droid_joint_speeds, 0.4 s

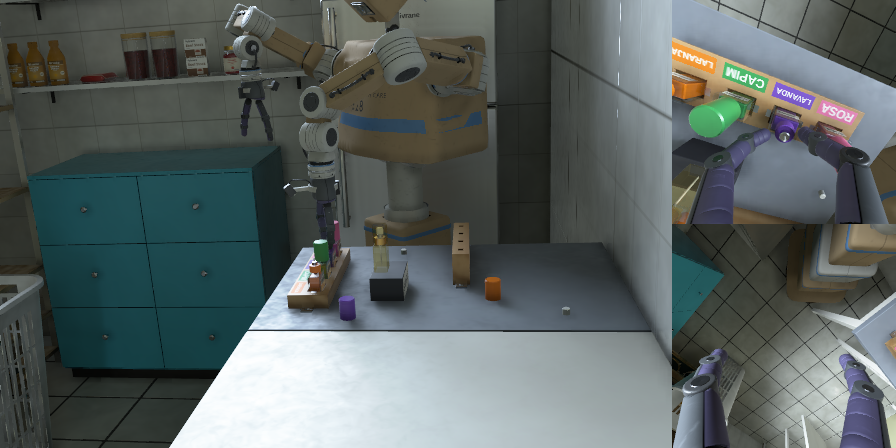R joints 132 42 -104 126 -84 32 83, 308 -269 271, 0 0 -100, 0 100 0, 126, tips 0 -74 146, 0 74 147. L joints 107 21 -126 92 -59 14 -132, 426 224 89, 0 0 -100, -37 -93 0, 31, tips 0 24 146, 0 -23 147. Torso joints 528. Base. Camera 1321 1584 581, -54 -80 -27, -81 58 -7

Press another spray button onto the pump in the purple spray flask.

[0.00, 0.00, 0.00, 0.00, 0.00, 0.00, 0.00, 0.00, 0.000, 0.000, 0.000, 0.000, 0.000, 0.000, 0.21, 0.28, 0.06, 0.48, -0.21, 0.07, 0.22, 0.88, 0.000, -0.021, -0.005, 0.000, 0.033, -0.008, 0.000, 0.000, 0.000, 0.000]
